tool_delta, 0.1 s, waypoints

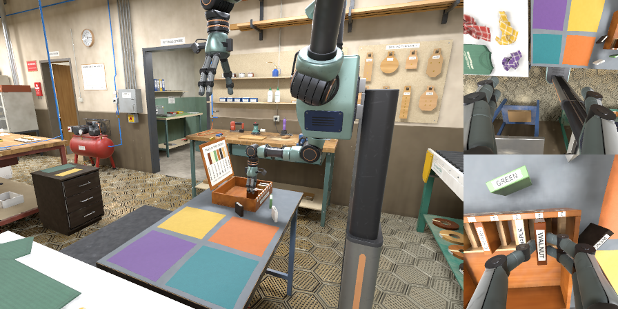R 117 556 1387, -1 100 -1, -43 -2 -90, 10, tips 0 -14 145, 12 14 146, -12 14 146. L -36 -4 750, 0 100 0, 44 0 90, 126, tips 0 75 145, 12 -74 147, -12 -74 147. Base. Camera 1458, 0 24 97, 100 0 0

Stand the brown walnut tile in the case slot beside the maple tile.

R501500515500500500490t500516492i500488495m500488495 L500501500 B500500500
